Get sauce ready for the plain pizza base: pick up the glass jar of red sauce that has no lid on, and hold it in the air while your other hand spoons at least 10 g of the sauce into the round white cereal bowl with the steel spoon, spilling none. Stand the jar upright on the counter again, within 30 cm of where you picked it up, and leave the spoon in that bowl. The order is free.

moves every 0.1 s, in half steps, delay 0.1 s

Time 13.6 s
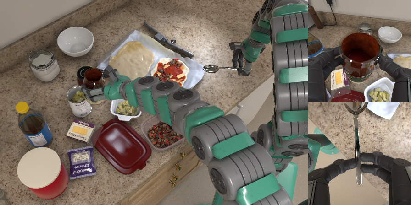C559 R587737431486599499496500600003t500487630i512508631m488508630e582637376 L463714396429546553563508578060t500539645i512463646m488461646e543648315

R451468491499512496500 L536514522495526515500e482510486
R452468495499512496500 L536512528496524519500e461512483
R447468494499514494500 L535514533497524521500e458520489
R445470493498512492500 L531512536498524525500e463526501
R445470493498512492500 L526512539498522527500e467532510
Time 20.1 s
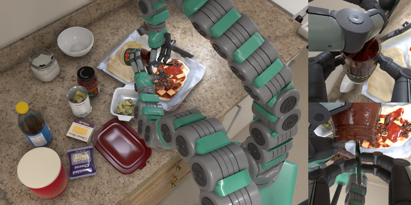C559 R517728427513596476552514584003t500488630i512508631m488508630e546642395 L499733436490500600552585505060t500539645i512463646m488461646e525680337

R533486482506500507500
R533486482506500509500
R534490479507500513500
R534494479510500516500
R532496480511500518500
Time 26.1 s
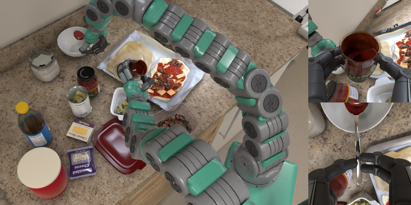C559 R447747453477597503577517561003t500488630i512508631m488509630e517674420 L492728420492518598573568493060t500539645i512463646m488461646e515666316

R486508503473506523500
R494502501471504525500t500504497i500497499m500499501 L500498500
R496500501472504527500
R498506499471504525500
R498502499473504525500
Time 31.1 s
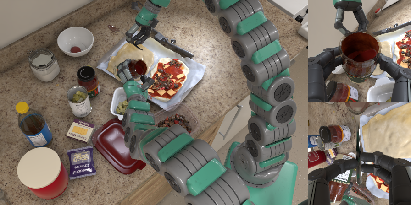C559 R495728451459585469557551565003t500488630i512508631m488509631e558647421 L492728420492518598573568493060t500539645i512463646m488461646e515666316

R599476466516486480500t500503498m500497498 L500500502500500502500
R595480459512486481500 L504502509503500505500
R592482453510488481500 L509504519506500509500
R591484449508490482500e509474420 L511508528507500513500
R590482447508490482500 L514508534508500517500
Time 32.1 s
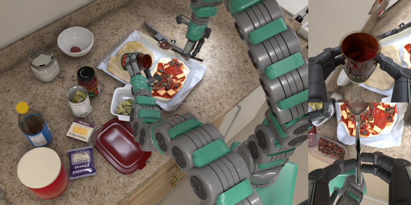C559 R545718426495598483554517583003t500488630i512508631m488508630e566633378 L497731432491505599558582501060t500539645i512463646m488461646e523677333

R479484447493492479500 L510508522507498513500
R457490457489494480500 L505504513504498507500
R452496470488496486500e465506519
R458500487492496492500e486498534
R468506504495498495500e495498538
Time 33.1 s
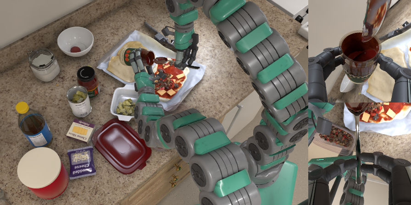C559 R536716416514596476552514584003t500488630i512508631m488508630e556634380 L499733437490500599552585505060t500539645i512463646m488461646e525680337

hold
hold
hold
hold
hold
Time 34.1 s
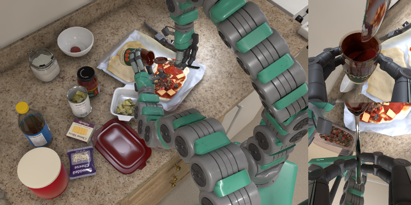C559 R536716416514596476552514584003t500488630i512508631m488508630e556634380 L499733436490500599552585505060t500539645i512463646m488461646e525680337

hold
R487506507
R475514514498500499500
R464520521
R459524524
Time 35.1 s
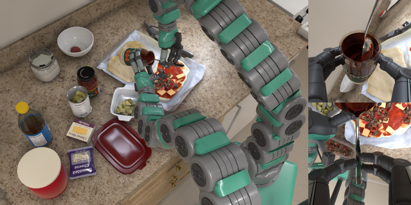C559 R523724424515595474552514584003t500488630i512508631m488508630e546641393 L499733436490500599552585505060t500539645i512463646m488461646e525680337

R467522518
R471520517
R477516514
R495506503503500503500
R513494493503500505500
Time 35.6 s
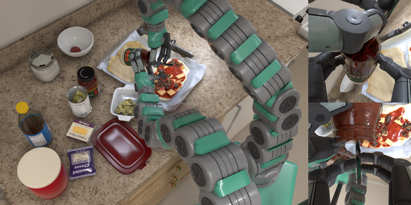C559 R515730428515595474552514584003t500488630i512508630m488508630e542645398 L499733437490500599552585505060t500539645i512463646m488461646e525680337

R527486485503500505500
R532486480504500507500
R534486479504500507500
R532484480506500509500
R533490482507500513500
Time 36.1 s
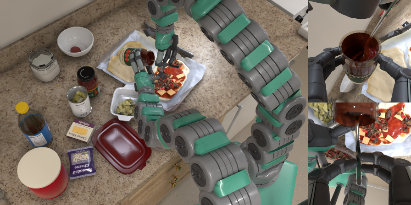C559 R522726424509597478551514585003t500488630i512508631m488508630e551639387 L499733437490500599552585505060t500539645i512463646m488461646e525680337

R532494480510500516500
R534496479511500518500
R534498479511500518500
R535498481512500518500e553486446
R537498481512500518500
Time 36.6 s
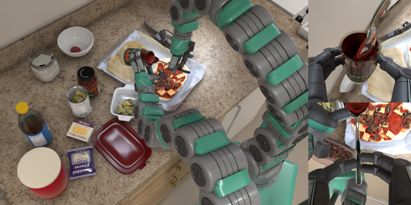C559 R531725418493599487549515586003t500488630i512508631m488508630e565634374 L499733437490500599552585505060t500539645i512463646m488461646e525680337

R537496483513500520500
R540500486511500518500 L500498498
R537498508507502513500 L496496491499500496500
R534502529503504505500 L493492481496500493500e498482482
R526500541502504501500 L489490472493500489500e493474471
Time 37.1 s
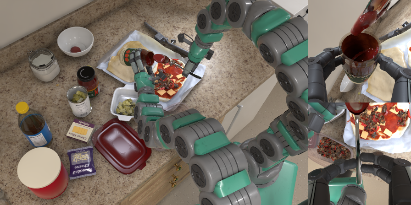C559 R541725417478598496548514587003t500488630i512508631m488508630e580632368 L498733435490501599554584504060t500539645i512463646m488461646e524678335

R522498542 L486490466490500486500e485468463
R519500537502502500500 L483488463490500484500e480466458
R514500525 L485486463490500484500e479468456
R507500513500502500500 L485486463490500484500e479468454
L485486464492500485500e477472454
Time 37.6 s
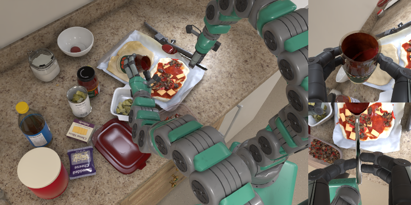C559 R546725426478597497549514586003t500488630i512508631m488508630e582631375 L494730426491512599565576497060t500539645i512463646m488461646e519670323

L487490470493500487500e479478462
L489492478493500489500e484482469
L493492487e491488481
Le499496494
hold
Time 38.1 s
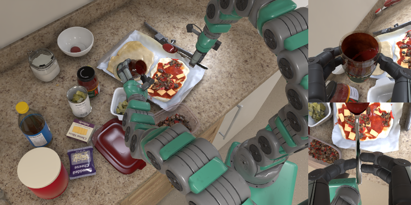C559 R546725427478597497550514586003t500488630i512508631m488508630e582631374 L492728420492518598572569493060t500539645i512463646m488461646e515666317

hold
Rt500504498i500497499m500498500
hold
hold
hold
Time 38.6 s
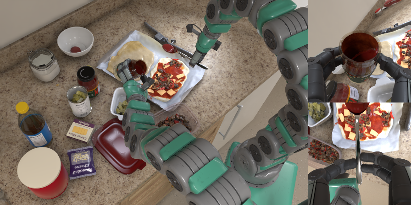C559 R546725427478597497550514586003t500488630i512508631m488508631e582631374 L492728420492518598572569493060t500539645i512463646m488461646e515666317

hold
hold
R491502504
R478502511500502500500
R465502519
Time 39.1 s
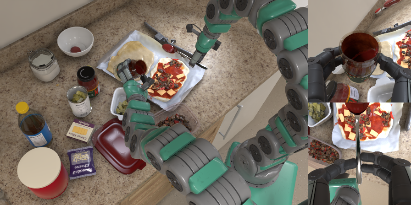C559 R544725427478598497550514585003t500488630i512508631m488508631e580632376 L492728420492518598572569493060t500539645i512463646m488461646e516666317

R456502523500504500500
R443504528500506502500
R432504535502506501500
R425504539500506502500
R421504540500506502500
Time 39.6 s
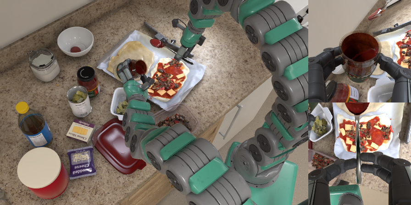C559 R530726435478598498554513583003t500488630i512508631m488508631e568635384 L492728420492518598572569493060t500539645i512463646m488461646e516666317

R418506542502506501500
R420506542502506501500
R417506540500508502500
R418510536500508502500
R417512532502508501500
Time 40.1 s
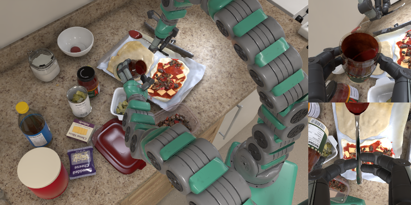C559 R508728446479598499559514580003t500488630i512508631m488508631e553641396 L492728420492518598572569493060t500539645i512463646m488461646e516666317

R418516528500510502500
R417514522501510504500
R420522517500512502500
R419520513502512501500
R422524510500512502500
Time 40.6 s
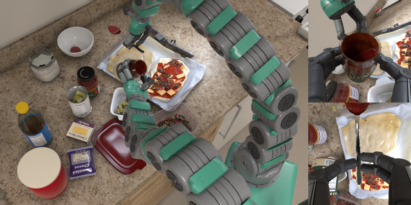C559 R486733452479598501566513574003t500488630i512508631m488508631e539650405 L492728420492518598572569493060t500539645i512463646m488461646e516666317

R421524507501512504500
R424528502501514504500
R422528502502514501500
R424528500502514501500
R422528500500514502500
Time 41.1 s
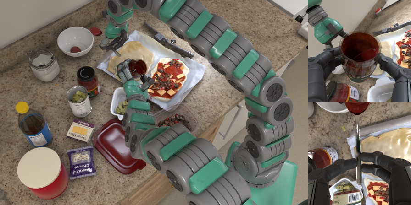C559 R465740453479598504574513566003t500488630i512508631m488508631e526662411 L492728420492518598572569493060t500539645i512463646m488461646e516666317

R424526502500514502500e461558534
R424528502499514504500
R430526500496512507500
R447520500487510515500
R467514502480508521500
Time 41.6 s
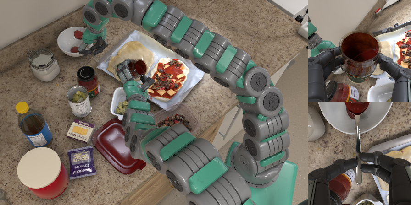C559 R445747453477597504581517556003t500488630i512508631m488508631e517676421 L492728419492518598572569493060t500539645i512463646m488461646e516666317

R486504501476506526500
R496502499474504527500
R498500500474504529500
R498504499472504529500
R498502500472504529500
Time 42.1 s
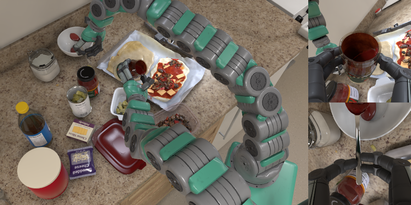C559 R442749452455588484576548544003t500488630i512508631m488508631e524675428 L492728420492518598572569493060t500539645i512463646m488461646e515666317

R498504499474502527500
R496504499474504527500
R496502501474506527500
R498502500474506527500
R498500500474508527500
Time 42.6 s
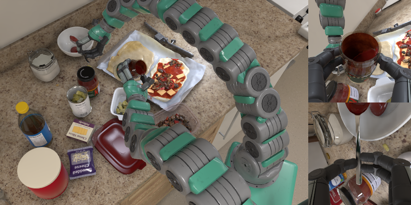C559 R440749452433567466562575525003t500488630i512508631m488508631e531679438 L492728420492518598572569493060t500539645i512463646m488461646e515666317

R498500500473508525500
R500502498473508525500
R498500500474510527500
R498502500473510525500
R498502500475508525500
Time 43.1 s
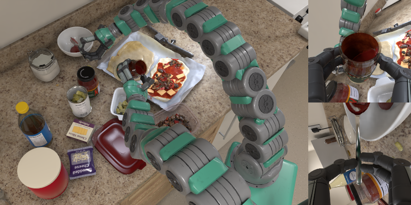C559 R439749452417539460542591500003t500488630i512508631m488508631e538688446 L492728420492518598572569493060t500539645i512463646m488461646e515666317

R498500500478508522500e509540519
R498500500480506519500e505534513
R498500500483506516500e500530510
R500502502488504511500e504524509
R498498500492502508500e501518506
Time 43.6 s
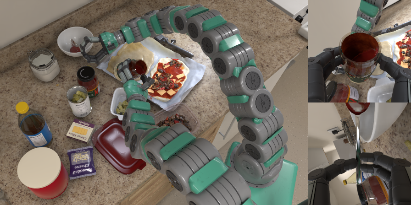C559 R438748451410516460525595481003t500488630i512508631m488508631e540697450 L491728419492518598572569493060t500539645i512463646m488461646e515666317

Re501510504
R500500500499500502500
hold
hold
hold
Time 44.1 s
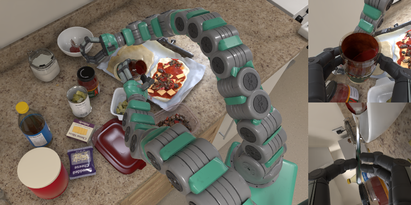C559 R438748452409512460522595478003t500488630i512508631m488508631e541699451 L492728420492518598572569493060t500539645i512463646m488461646e515666317

hold
hold
hold
hold
hold
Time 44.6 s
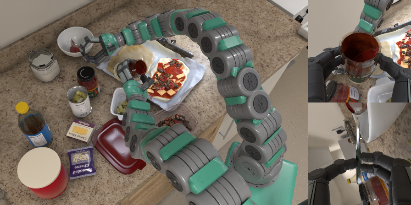C559 R438748452409512460522595478003t500488630i512508631m488508631e541699451 L492728420492518598572569493060t500539645i512463646m488461646e515666317

hold
hold
R500500500501498496500 L497496495499496496500
R500498500503496487500 L495494489500492490500
R502498501504494481500 L492490483501486485500
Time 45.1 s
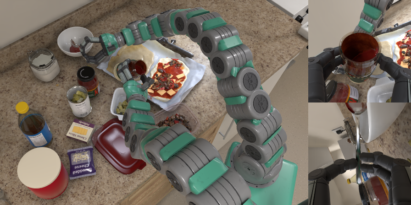C559 R438748452410514460525594478003t500488630i512508631m488508631e540697450 L491728419491519598574567494060t500539645i512463646m488461646e516665315

R502498500504490474500 L487486480500482484500
R504498501505488470500 L487486479498478482500
R502496501507488468500 L486488477497478480500
R503496503507488468500 L486488477499478478500
R500498502505488470500 L486486477499476478500
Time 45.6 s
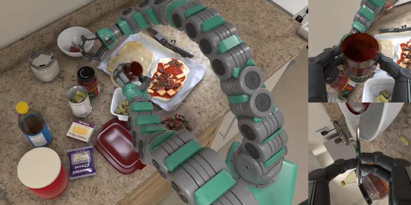C559 R439748452421539452550585486003t500488630i512508631m488508631e535689449 L487725413477522595584553508060t500539645i512463646m488461646e519660309

R501500504504488472500 L486486477497476478500
R501500504502486475500 L486486477497478478500
R501502504502486475500 L486488477499478480500
R499502504503486477500e478542528 L484486477499476480500
R499504504502490481500 L482484478499476480500
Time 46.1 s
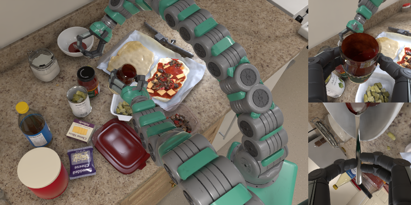C559 R440748453440559445571570497003t500488630i512508631m488508631e529695454 L483722407463530588590535526060t500539645i512463646m488461646e527654305

R503502503501492485500 L482484478497476480500
L480486478499474480500
Rt500503498 L476486479499474480500
R498498499t500501499i500499499m500499499 L473486480500474482500
R498498499500500500500t500499500i500501500m500501500 L471484482500472484500
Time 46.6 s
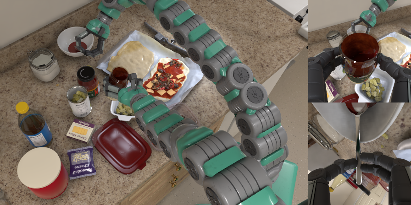C559 R441749454448564443577563501003t500488630i512508631m488508631e527699456 L477719400451540577587518546060t500539645i512463646m488461646e537649306

Rt500498500i500502500m500502500 L469488483500470484500
Rt500498500i500502500m500503500 L465488484500470484500
Rt500497500i500503500m500503500 L461486485501468485500
Rt500493500i500509500m500508500 L458488487499468488500
Ri500509499m500509500 L454490488500468490500
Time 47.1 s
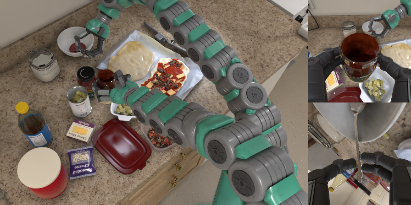C559 R440749454448564443577563501009t500485630i512511631m488511631e527699456 L467716396438548562572505569060t500539645i512463646m488461647e550650316

Rt500496499 L451488493502468493500
L447490494503466495500
R500500502 L444490499501466496500e508558558
R506492507 L440494498499466496500e483554549
R511482512 L436494499501464498500e462546540
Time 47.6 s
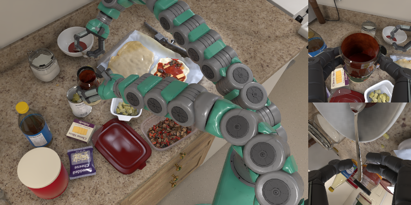C559 R441749454448564443577563501022t500480629i512519630m488519631e527699456 L453714394425553540548501588060t500539645i512463646m488461647e554664331

R516474517 L436496501502466500500e446538533
R519472518 L439496502502468500500e434526524
R527468516505498503500 L441496502500470502500e424516518
R533466510510496506500 L445494503502472501500e417512514
R537462508512496507500 L450494504502474500500e414512510
